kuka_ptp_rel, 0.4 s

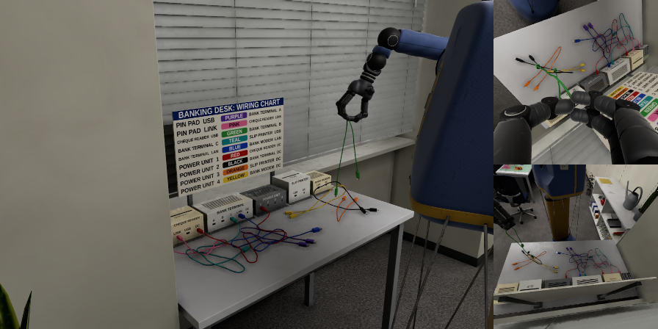R joints 90 105 -77 133 -75 9 85, 484 -564 417, 37 21 -91, 72 55 42, 0, tips 0 -14 158, 15 2 159, -15 2 159. Torso joints 852. Camera 118 1081 721, 44 -85 -29, -89 -45 -2

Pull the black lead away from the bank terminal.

PTP_REL {A1 0.57, A2 -0.11, A3 0.18, A4 -0.06, A5 -0.64, A6 0.35, A7 0.12}
SET_torso({t1 -3.2})
